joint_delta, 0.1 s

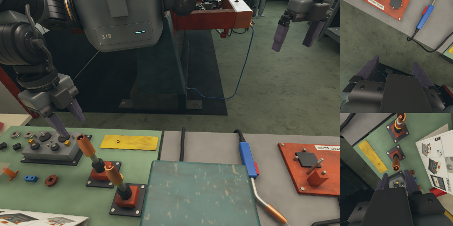R joints 130 25 -124 102 -67 32 108, 491 -151 1136, 0 0 -100, 82 -58 0, 44. L joints -2 132 -2 105 -73 39 111, 375 520 1210, 0 0 -100, 0 -100 0, 94. Torso joints 454. Base. Camera 840 70 1451, -72 8 -69, 17 98 -6

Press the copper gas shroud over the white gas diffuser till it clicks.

done
